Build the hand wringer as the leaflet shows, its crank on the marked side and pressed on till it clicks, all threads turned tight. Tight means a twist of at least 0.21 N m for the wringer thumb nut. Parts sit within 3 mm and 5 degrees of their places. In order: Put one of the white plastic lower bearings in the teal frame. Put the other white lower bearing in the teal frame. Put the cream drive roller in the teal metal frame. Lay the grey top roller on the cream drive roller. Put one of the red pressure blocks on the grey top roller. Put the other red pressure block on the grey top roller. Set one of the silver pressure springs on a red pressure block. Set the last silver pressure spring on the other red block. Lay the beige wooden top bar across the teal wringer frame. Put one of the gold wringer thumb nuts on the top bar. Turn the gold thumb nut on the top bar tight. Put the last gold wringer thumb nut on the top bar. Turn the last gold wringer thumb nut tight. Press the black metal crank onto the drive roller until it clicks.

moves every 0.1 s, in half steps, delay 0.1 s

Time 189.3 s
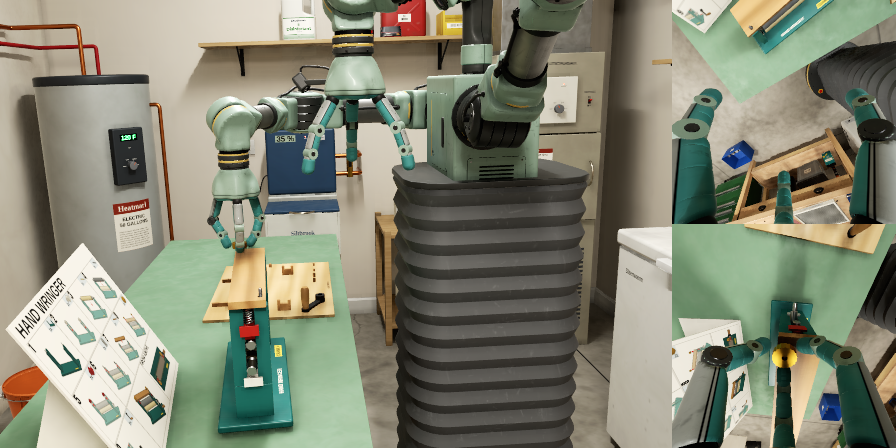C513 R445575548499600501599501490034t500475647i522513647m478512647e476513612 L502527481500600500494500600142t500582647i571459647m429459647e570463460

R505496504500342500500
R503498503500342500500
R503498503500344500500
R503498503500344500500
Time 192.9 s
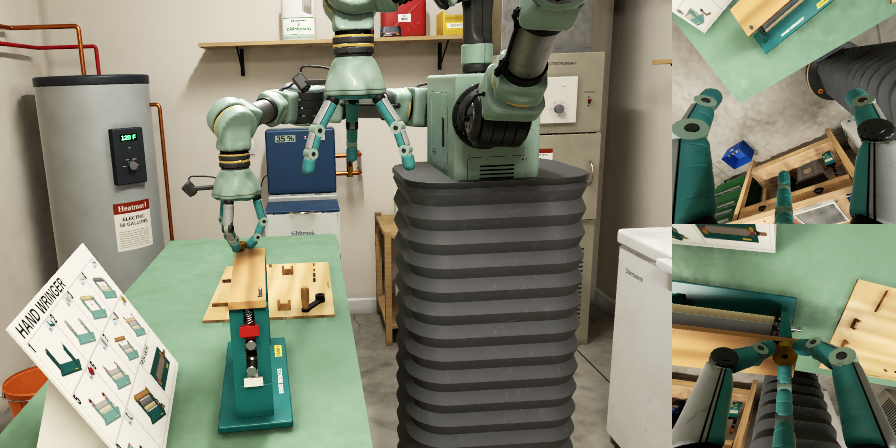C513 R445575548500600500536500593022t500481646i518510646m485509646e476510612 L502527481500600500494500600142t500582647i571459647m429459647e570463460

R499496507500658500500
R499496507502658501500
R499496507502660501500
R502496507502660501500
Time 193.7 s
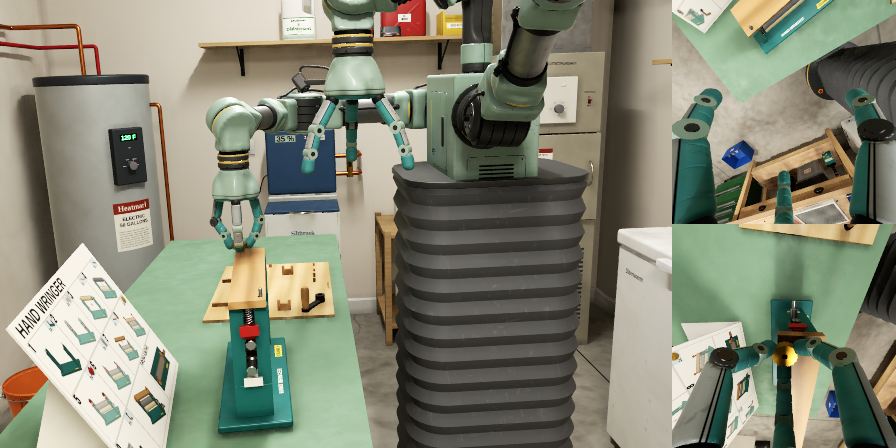C513 R445575548500600500589500454022t500481646i517510646m484509646e476515612 L502527481500600500494500600142t500582647i571459647m429459647e570463460

R505496507500658500500
R505496507500658500500
R505496507500658500500
R505496504501658498500t500507497i489493495m510496496
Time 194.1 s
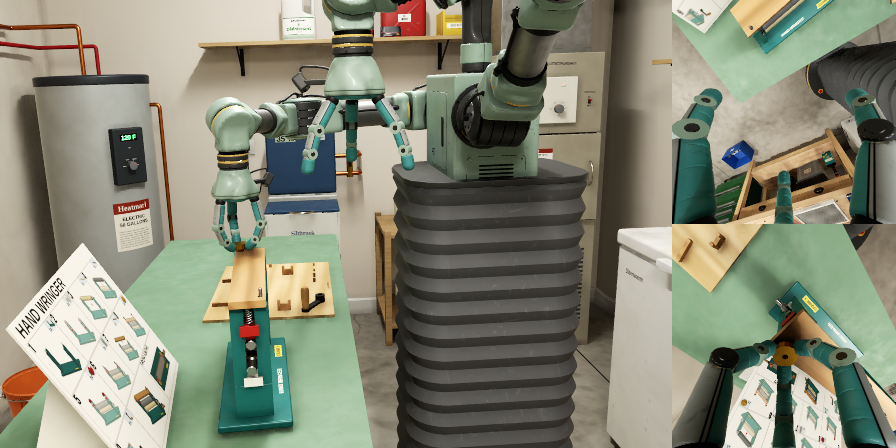C513 R445575548500600500525500403022t500482646i517511646m484509646e476518612 L502527481500600500494500600142t500582647i571459647m429459647e570463460

R505498504500658500500t500502499i496497499m503498499
R505496504500650500500t500499500i501500500m499500500
R505498504500610500500t500498500i501501500m498501500
R505498504500564500500t500497500i502502500m497501500
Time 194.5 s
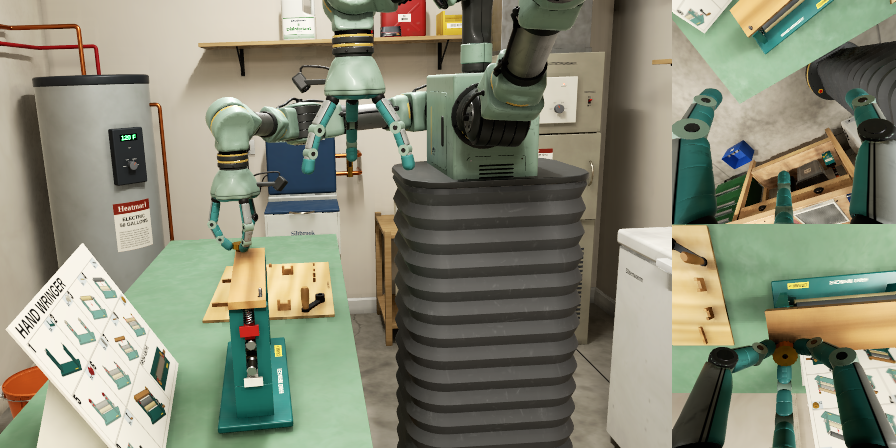C513 R445575549500600500446500416025t500480647i519511647m483510647e476521612 L502527481500600500494500600142t500582647i571459647m429459647e570463459

R503498503500528500500t500496500i503502500m497502500
hold
Ri501500500m498501500
Rt500499500m498501500
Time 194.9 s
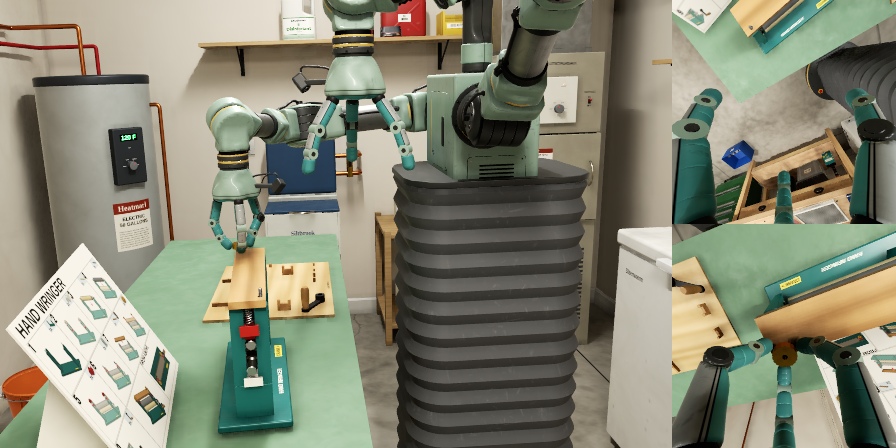C513 R445575548501600500431501428032t500476647i522513647m480512647e477522611 L502527481500600500494500600142t500582647i571459647m429459647e570463459

hold
R503496503500494500500
R503496503500458500500
R503496503500412500500
R503496503500374500500
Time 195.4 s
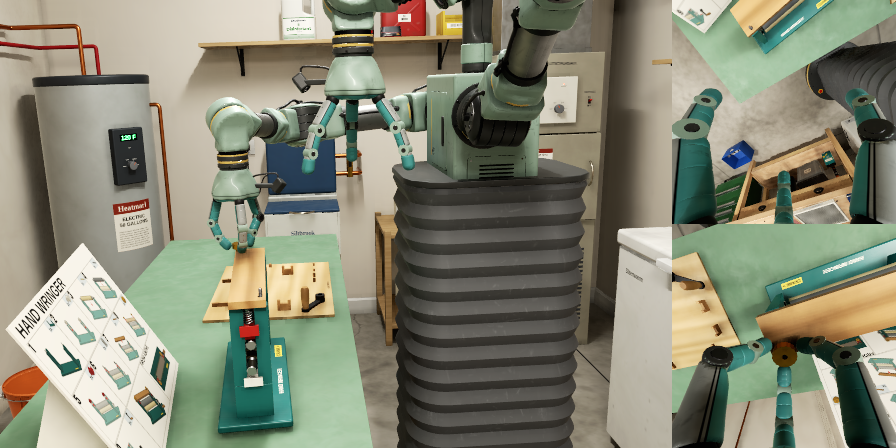C513 R445575548501600501438501421033t500476647i521512647m479513647e477522611 L502527481500600500494500600142t500582647i571459647m429459647e570463459

R502496504500354500500
R502498504500348500500e503486497
R502496504500344500500
R503498503500344500500
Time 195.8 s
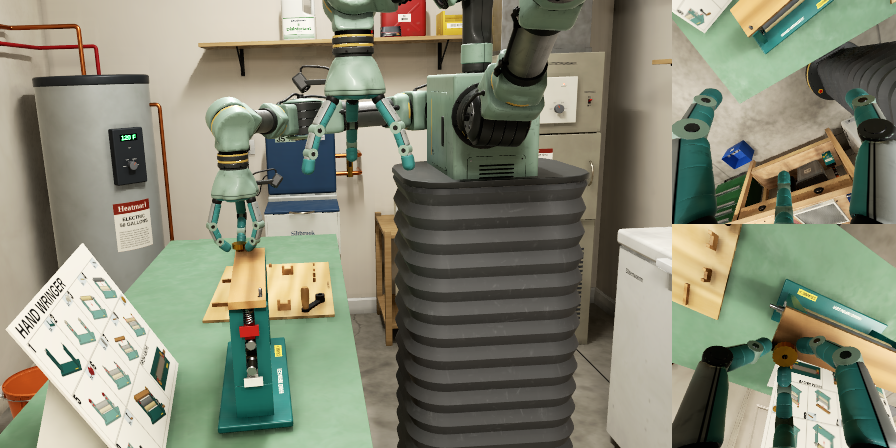C513 R445575548500600501519501402033t500475647i521512647m479513647e476518612 L502527481500600500494500600142t500582647i571459647m429459647e570463460

R503496503498344499500
R503496503500344500500
R503496503500344500500
R503496503500342500500
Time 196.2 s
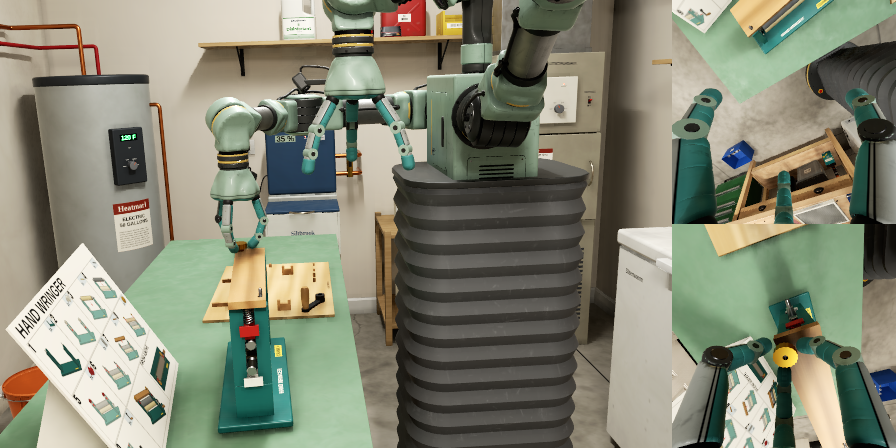C513 R445575548500600501580501440033t500475647i521512647m479513647e476516612 L502527481500600500494500600142t500582647i571459647m429459647e570463460

R505496504500342500500
R505496504500342500500
R505498504500344500500
R503496503500344500500
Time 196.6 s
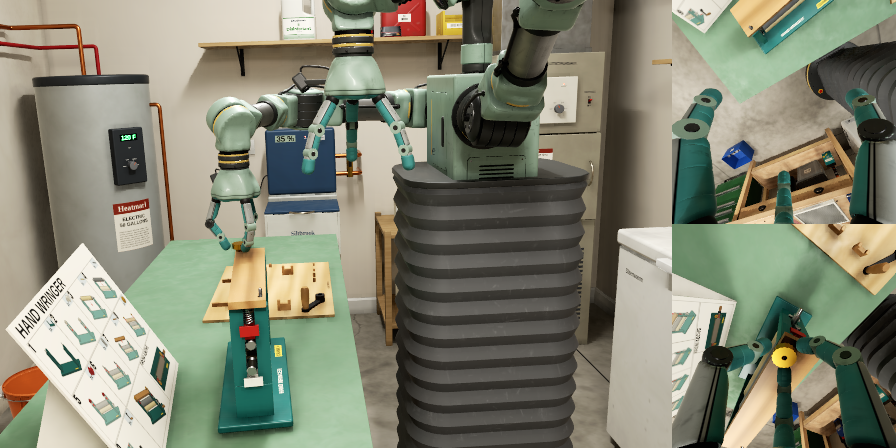C513 R445575548499600500595501530033t500475647i521512647m479513647e476511612 L502527481500600500494500600142t500582647i571459647m429459647e570463460

R503498503500344500500e504494495
R503496503498344499500
R503496503500344500500
R503496503500344500500
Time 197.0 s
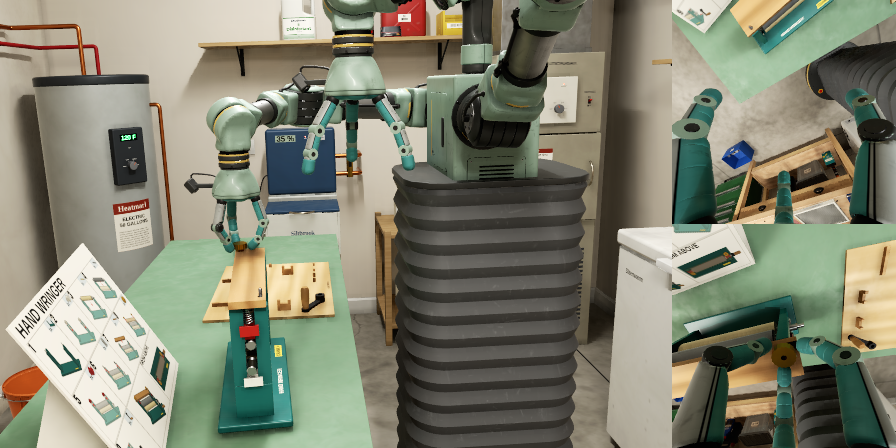C513 R445575548500600500551500586033t500475647i521512647m479513647e476510612 L502527481500600500494500600142t500582647i571459647m429459647e570463460

R503496503500342500500
R505498504500342500500
R503496505500344500500
R502496504500344500500
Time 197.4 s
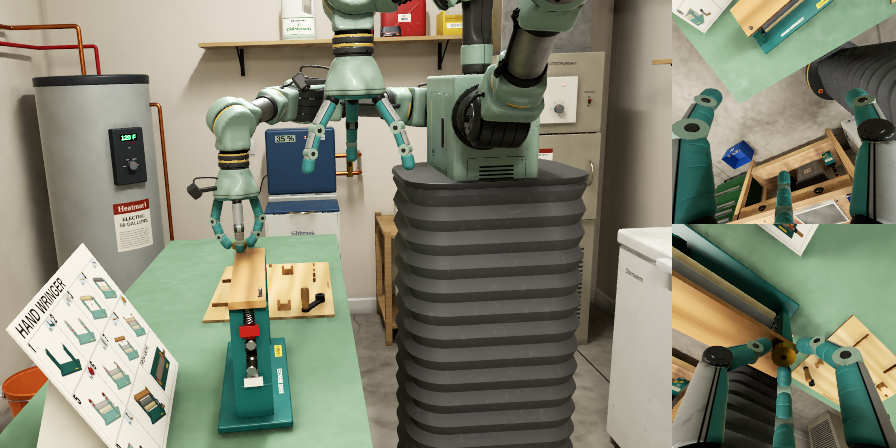C513 R445575548500600500461500592033t500475647i521512647m479513647e477508612 L502527481500600500494500600142t500582647i571459647m429459647e570463460

R502496504500344500500
R503498503500342500500
R503498503498342499500t500504500i496498500m503498500
R503498503500344500500t500505500i495497500m504497500
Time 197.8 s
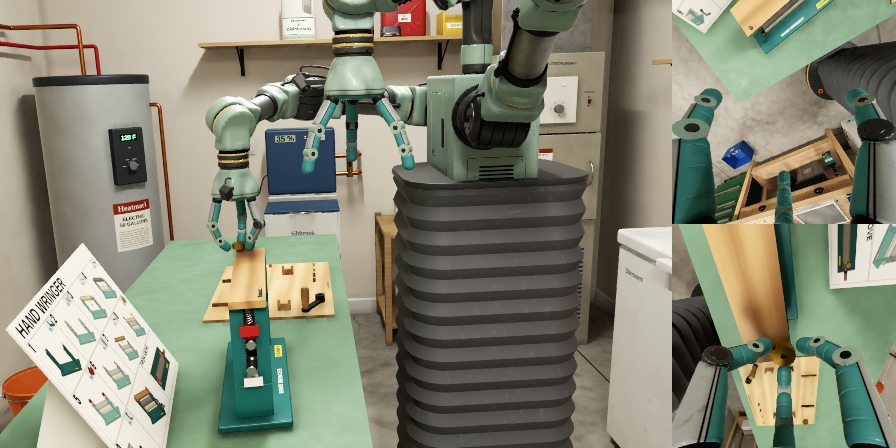C513 R445575548500600500405500532032t500476647i521512647m479513647e477506611 L502527481500600500494500600142t500582647i571459647m429459647e570463460

R503496503500348500500t500505500i495497500m504497500
R503496503500386500500i495497500m504497500
R503496505500430500500t500501499i500500499m504497500
Rt500505498i495496497m505498498
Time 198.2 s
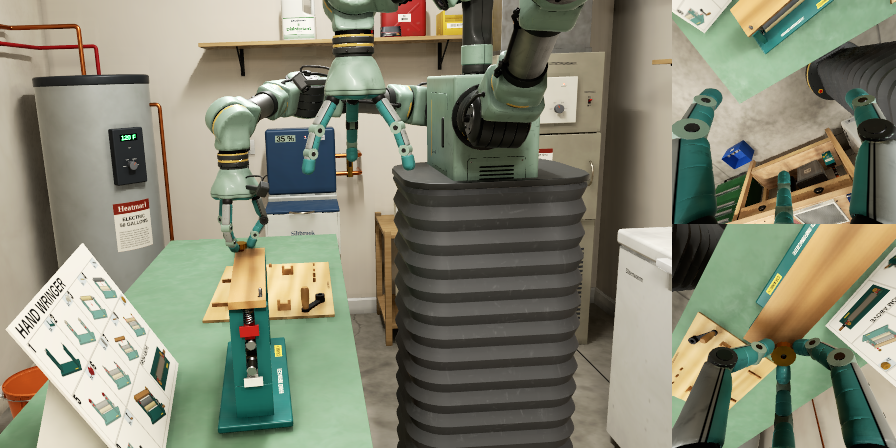C513 R445574548500600500405500470025t500479647i517511648m482509647e478505611 L502527481500600500494500600142t500582647i571459647m429459647e570463460

Rt500509496i489492494m510496495
hold
Rm510498496
Rt500508497m510498496
